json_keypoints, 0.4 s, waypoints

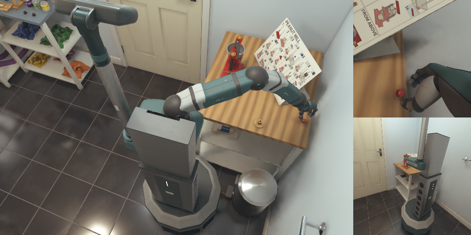R 415 -606 815, -15 -14 -98, 71 -70 0, 40, tips 15 19 124, 23 74 125, 6 75 126. Base. Camera -506 -250 2125, 47 21 -86, 32 -95 -6
{"arm": {"points": [433.2, -588.9, 932.5, 394.0, -585.2, 815.3, 436.9, -627.2, 815.0], "thumb": [15.4, 19.4, 124.0], "index": [23.5, 74.4, 125.1], "middle": [6.4, 74.6, 125.7]}, "base": [0.0, 0.0, 0.000]}

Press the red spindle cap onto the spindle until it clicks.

{"arm": {"points": [434.9, -589.0, 925.1, 396.2, -585.8, 807.6, 439.3, -628.0, 807.7], "thumb": [15.6, 19.1, 124.0], "index": [23.5, 74.6, 125.1], "middle": [6.3, 74.7, 125.8]}}
